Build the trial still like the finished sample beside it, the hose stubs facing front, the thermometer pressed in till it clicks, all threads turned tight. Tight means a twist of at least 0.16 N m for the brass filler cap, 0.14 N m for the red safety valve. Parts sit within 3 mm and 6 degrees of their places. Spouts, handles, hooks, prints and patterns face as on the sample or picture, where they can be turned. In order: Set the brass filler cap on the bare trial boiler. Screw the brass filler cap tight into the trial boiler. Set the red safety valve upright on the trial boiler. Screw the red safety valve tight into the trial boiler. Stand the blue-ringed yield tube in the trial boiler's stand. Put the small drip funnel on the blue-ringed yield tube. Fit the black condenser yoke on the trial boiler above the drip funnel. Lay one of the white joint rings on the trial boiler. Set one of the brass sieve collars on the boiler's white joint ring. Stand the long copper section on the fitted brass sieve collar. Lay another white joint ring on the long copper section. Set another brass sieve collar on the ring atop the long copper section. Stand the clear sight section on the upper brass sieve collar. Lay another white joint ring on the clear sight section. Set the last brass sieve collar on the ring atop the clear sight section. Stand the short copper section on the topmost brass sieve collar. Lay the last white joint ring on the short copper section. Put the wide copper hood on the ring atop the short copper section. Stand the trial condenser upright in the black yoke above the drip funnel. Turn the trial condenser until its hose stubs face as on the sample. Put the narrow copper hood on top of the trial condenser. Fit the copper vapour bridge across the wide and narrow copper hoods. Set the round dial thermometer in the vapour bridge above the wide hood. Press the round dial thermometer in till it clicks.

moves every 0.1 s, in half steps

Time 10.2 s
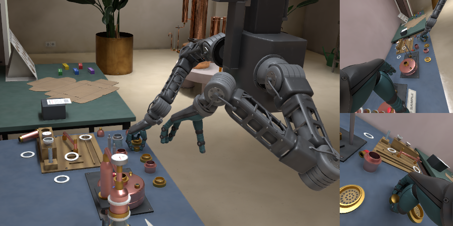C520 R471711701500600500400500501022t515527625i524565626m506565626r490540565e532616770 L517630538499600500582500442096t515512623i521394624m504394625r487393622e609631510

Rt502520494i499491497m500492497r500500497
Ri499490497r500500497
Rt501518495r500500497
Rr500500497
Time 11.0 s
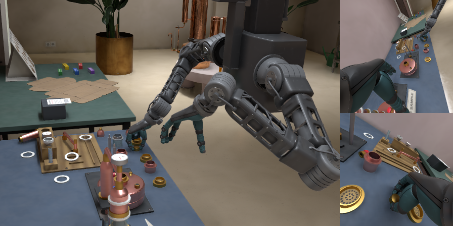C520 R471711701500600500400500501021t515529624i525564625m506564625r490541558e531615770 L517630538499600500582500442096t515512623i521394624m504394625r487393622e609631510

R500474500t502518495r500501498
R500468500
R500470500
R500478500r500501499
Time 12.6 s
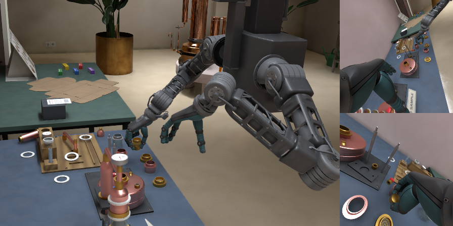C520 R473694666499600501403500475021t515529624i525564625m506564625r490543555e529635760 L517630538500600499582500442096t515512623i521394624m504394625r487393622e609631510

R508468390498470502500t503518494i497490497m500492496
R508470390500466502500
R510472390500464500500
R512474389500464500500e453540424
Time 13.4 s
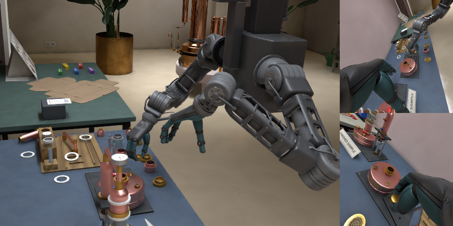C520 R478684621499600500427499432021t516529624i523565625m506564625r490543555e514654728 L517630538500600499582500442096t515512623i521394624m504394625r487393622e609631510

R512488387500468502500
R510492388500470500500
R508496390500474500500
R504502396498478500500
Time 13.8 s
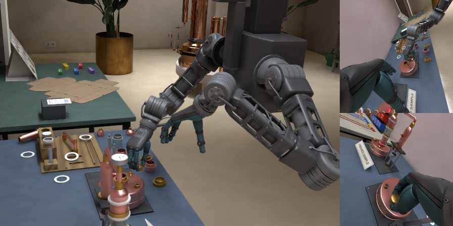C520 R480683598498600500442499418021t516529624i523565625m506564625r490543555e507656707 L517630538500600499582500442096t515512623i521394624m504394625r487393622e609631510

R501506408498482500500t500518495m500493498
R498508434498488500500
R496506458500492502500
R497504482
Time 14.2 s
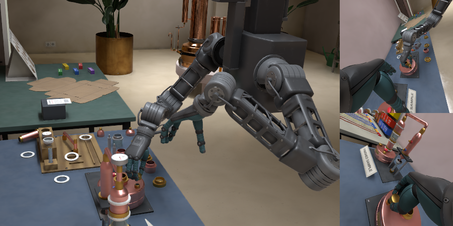C520 R479684585498600500449499414021t515529624i523565625m506564625r490543555e505656694 L517630538499600500582500442096t515512623i521394624m504394625r487393622e609631510

R500502494
hold
hold
R500510500498500498500
R500522500
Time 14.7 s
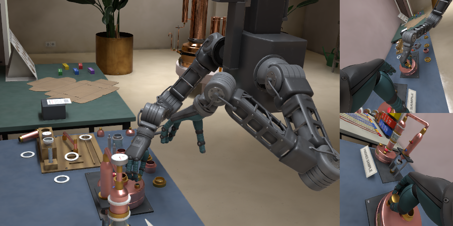C520 R479685584498600500449499414021t515529624i523564625m506564625r490543555e505656694 L517630538499600500582500442096t515512623i521394624m504394625r487393622e609632510

R500526500498500498500
R500522500498500498500
R500518498
R500514500e498500502
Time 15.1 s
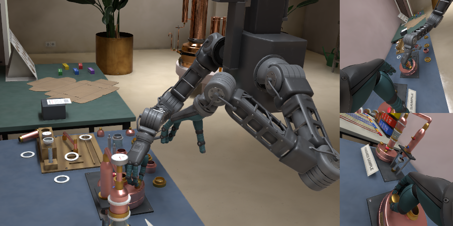C520 R479690584499600498449498414021t515529624i523564625m506564625r490543555e507657695 L517630538499600500582500442096t515512623i521394624m504394625r487393622e609632510

R500508500e496498502
hold
hold
hold
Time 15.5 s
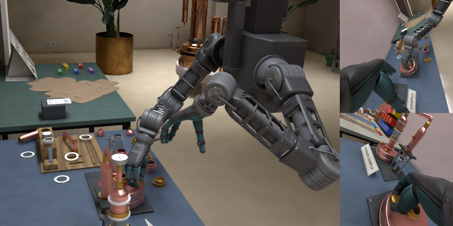C520 R479690584499600498449498414021t515529624i523564625m507564625r490543555e506657695 L517630538499600500582500442096t515512623i521394624m504394625r487393622e609632510

R500500500502526500500t503518495i499491498m499492497
R500500498504552498500
R500500498502576498500
R500500498502586500500
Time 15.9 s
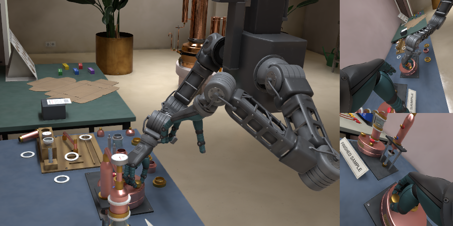C520 R479690584500600500420500439021t515529624i524564626m506564625r490543555e511660689 L517630538500600500582500442096t515512623i521394624m504394625r487393622e609632510

R500500500500582500500t502517495
R500500498500568500500t501512497i499493498m500495498e532506445
R500500500502542500500t501504499i500498499m500498499
Rt500499500i500501500m500501500
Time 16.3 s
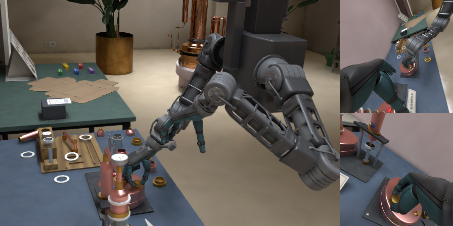C520 R479690584500600500403500476023t515528625i524565626m506565625r490543555e519662679 L517630538499600500582500442096t515512623i521394624m504394625r487393622e609631510

Rt501497500i500504500m500503500
Rt501496500i500505500m500505500
Rt501495500i500507500m500506500r500498505
Rt500497500i500504500m500504500r500499506
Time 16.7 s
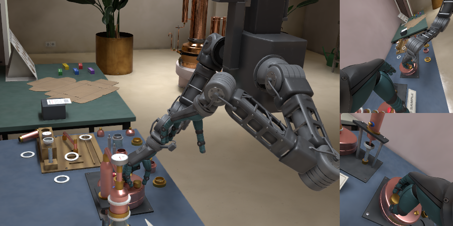C520 R479691584500600500403500476034t515523625i524571626m506571625r490541558e519662679 L517630538499600500582500442096t515512623i521394624m504394625r487393622e609632510

Ri500501500r500500507
Rm501500500r500499506
hold
hold
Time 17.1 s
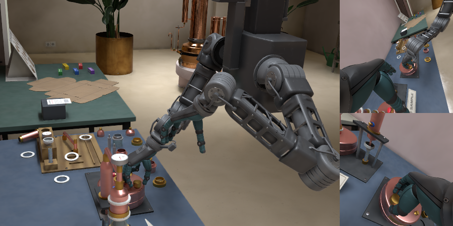C520 R479690584500600500403500475035t515522625i524571626m507571625r490540565e519662679 L517630538499600500582500442096t515512623i521394624m504394625r487393622e609632510

R500500500498476502500r500500501
R500500500498448502500
R498502502500422500500
R498500502500406500500
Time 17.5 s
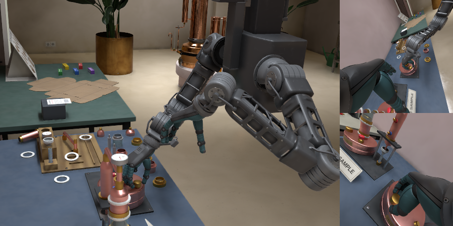C520 R479691584500600500420500440035t515522625i524571626m507571625r490540566e514661686 L517630538499600500582500442096t515512623i521394624m504394625r487393622e609632510

R498498500500398500500e434464560
R498498500500396500500
R498498500500396498500
R498500500498396498500
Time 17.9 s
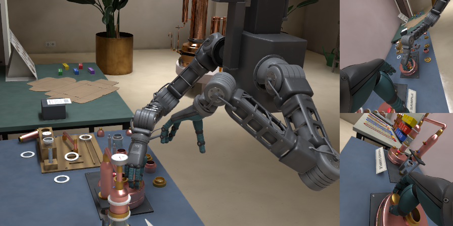C520 R479691584499600501481501402035t515522625i524571626m507571625r490540566e501653695 L517630538499600500582500442096t515512623i521394624m504394625r487393622e609632510

R498498498498396498500
R498498498498396498500
R500498498500394498500
R500500498500394500500
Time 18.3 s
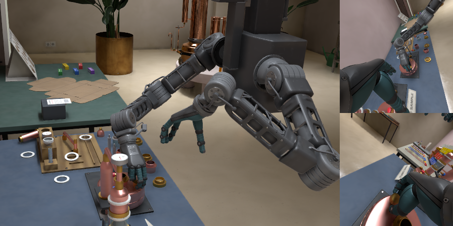C520 R479691584499600501552501415035t515522625i524571626m507571625r490540566e492643690 L517630538499600500582500442096t515512623i521394624m504394625r487393622e609632510

R500498498500396500500
R500498498500396500500
R502500498500396500500
R502500498500398500500t500506500i500494500m500495500e504436390
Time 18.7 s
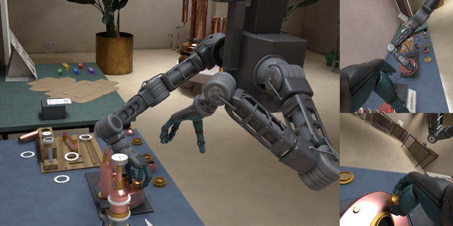C520 R479691584500600500596500472034t515522625i524571626m507571625r490540566e490634670 L517630538499600499582500442096t515512623i521394624m504394625r487393622e609631510

R502500498500412500500e505428404
R498500500500432500500t500506500i500494500m500495500e505434424
R498500502500460500500t500501500i500498500m500499500
R500500500500490500500t500506498i499496499m500498499
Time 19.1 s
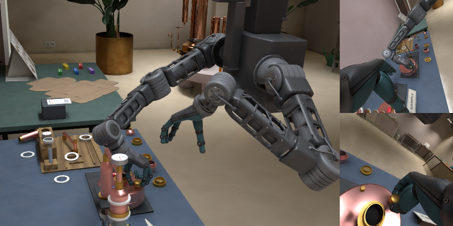C520 R479690584500600500599500513025t516526625i524566626m507566625r490540566e491622655 L517630538499600500582500442096t515512623i521394624m504394625r487393622e609632510

R500502500500524500500t500512497i498493498m499495498r500500497e483498527
R498502502500554502500t501516495i498492497m499494497
R498500502500584500500r500500497
R500500502500606500500t502515496i499490497m500494498r500500497e464530621
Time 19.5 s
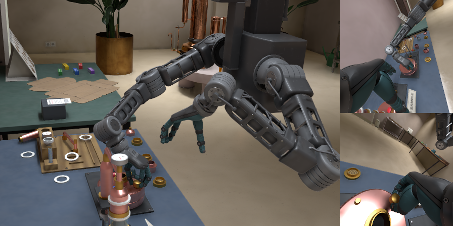C520 R479691584499600500595501470022t514529624i523566625m506565624r490540562e486624665 L517630538499600500582500442096t515512623i521394624m504394625r487393622e609632510

R500500502500616498500
R500500502498614498500t503515496r500500497
R500500502498604500500r500501497
R502500502498594500500e501516576
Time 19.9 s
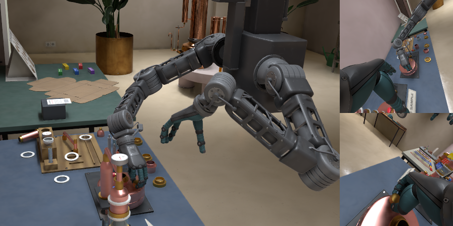C520 R479691584499600501548501412022t514529624i524565625m506565625r490541558e482629688 L517630538499600500582500442096t515512623i521394624m504394625r487393622e609632510

R502500500498588500500
R502500500500586500500t504515496r500501498e512522544
R502500500500582500500
R502502500500584500500
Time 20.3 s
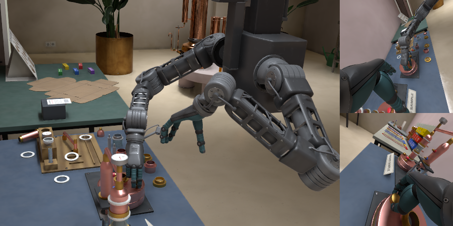C520 R479691584500600501491501400022t514529624i524565625m506565625r490542556e484633697 L517630538499600500582500442096t515512623i521394624m504394625r487393622e609632510

R502500500498590500500
R502500500498598500500
R502500498500606500500
R502500498500612502500t505515496r500501499e546552440
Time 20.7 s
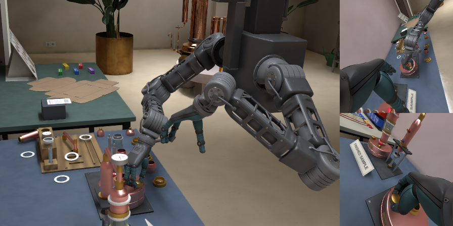C520 R479691584501600500429501429022t514529624i524565625m506565625r490542556e491643695 L517630538499600500582500442096t515512623i521394624m504394625r487393622e609632510

R502500498500602502500
R500500498500584502500t504512497i498492498m500495498
R500500498500552502500t501505499i499497499m500498499
Rt499499500i500501500m500501500r500499501
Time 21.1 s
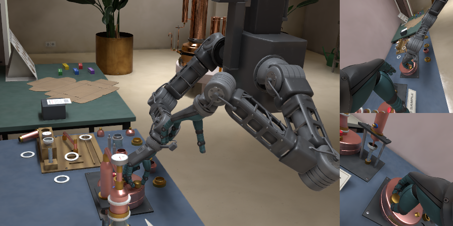C520 R479691584500600499404500471023t513528624i524565625m506565625r490543555e498649684 L517630538500600500582500442096t515512623i521394624m504394625r487393622e609632510

Rt500497500i500503500m500503500
Rt501496500i500505500m500505500
Rm500504500
Rm500502500r500499502
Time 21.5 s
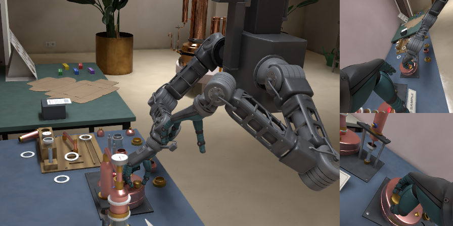C520 R479691584499600500404499472032t514524624i524570625m506570625r490542556e499649683 L517630538499600500582500442096t515512623i521394624m504394625r487393622e609632510

Rt501499500r500499505
R500500500500498500500t501499500m500501501r500499505
R500500500500478500500r500499506
R500500500500454500500r500499505
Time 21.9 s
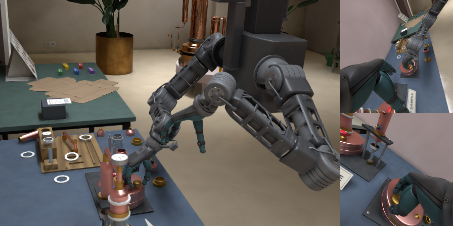C520 R479691584499600500407499462033t515523624i524571625m506571625r490540563e498649684 L517630537499600500582500442096t515512623i521394624m504394625r487393622e609632510

R498500504502426500500e462470555
R498500502502408500500
R498498502500398500500r500500501
R500498500498396498500
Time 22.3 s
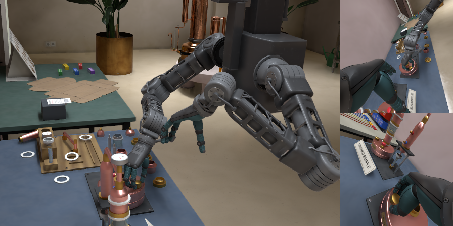C520 R479691584499600501449500414033t515523624i524571625m506571626r490540566e491642695 L517630538499600500582500442096t515512623i521394624m504394625r487393622e609632510

R500500500498402498500e459442526
R496498500498412498500
R496498500500416498500
R498500498500416500500
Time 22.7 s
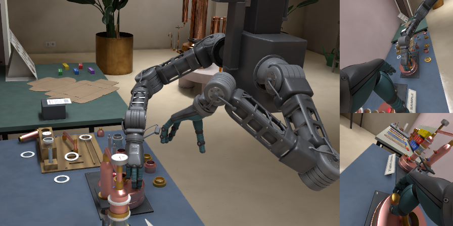C520 R479691585499600501509501400033t515523624i524571625m506571626r490540566e483631697 L517630538499600500582500442096t515512623i521394624m504394625r487393622e609632510

R500500496498416500500
R500500498500414500500
R502498500500408498500
R502498498500402500500
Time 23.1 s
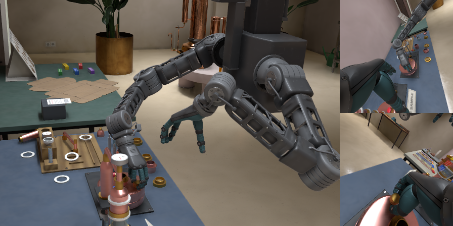C520 R479691584500600500566500425033t515523624i524571625m506571626r490540566e482629687 L517630538499600500582500442096t515512623i521394624m504394625r487393622e609632510

R500498498500398500500
R500500498500396500500
R502500498500396500500t500502500i500498500m500497500
R502500498500408500500t500504500i500495500m500495500
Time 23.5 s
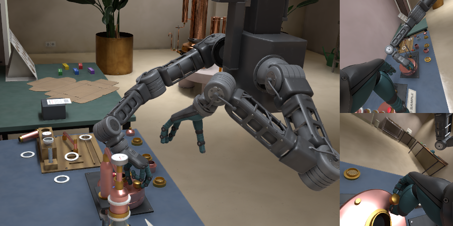C520 R479691584500600499599499487031t515524624i524570625m506570626r490540566e486625666 L517630538500600499582500442096t515512623i521394624m504394625r487393622e609631510

R500500498500424502500t500504500m500494500
R498500500500452502500t500504500i500495500m500494500
R500500502500478502500t500504500i500499500
Rt500502499i499498499m500499499
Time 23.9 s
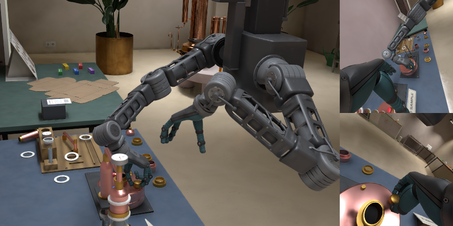C520 R479690584500600499599500516024t515527625i524566626m506564626r490540566e492621653 L517630538499600500582500442096t515512623i521394624m504394625r487393622e609632510

Rt501506498i499496499m500498498r500500498
Rt501510498i499495499m500496498r500500497
Rt501510498r500500497
Rt501511498i499494499m500495499r500500497
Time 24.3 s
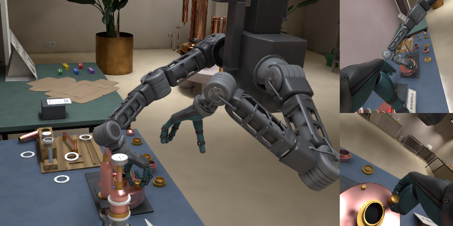C520 R479691584500600499599500516022t515528624i524566625m506564625r490540563e492622653 L517630538499600500582500442096t515512623i521394624m504394625r487393622e609632510

R498500500502518500500m500494498r500500497e491498518
R498500500502546500500t501511497i499493498r500500497
R498502502500576500500t501512497r500501497
R498502502498600500500t501513497i499492498m500493498r500501497e460534620
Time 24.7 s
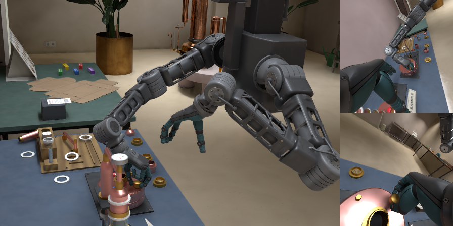C520 R479691584499600500598501479021t514528624i524565625m506564625r490541559e487624662 L517630538499600500582500442096t515512623i521394624m504394625r487393622e609632510

R498502502500614500500t502515496i499492498r500501497
R500502502500618500500m500493497r500501498
R500502502498610498500t502514496m500492497
R502502502498598498500r500501499
